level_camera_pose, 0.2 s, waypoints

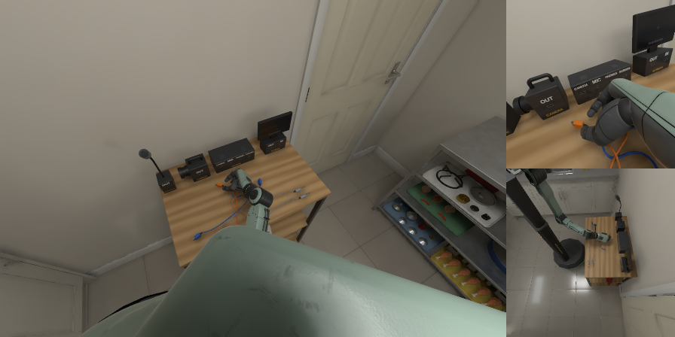R -127 795 509, -73 67 13, 18 0 98, 12, tips 19 34 149, 21 78 150, 8 52 89, -13 49 79. Base. Head -71 53. Camera 1694, 0 80 60, 100 0 0
R468699377427567513518500598012t500500500i500500500m500500500r500500500 B500500500 E500500

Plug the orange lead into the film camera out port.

R464701377427567514519500598012
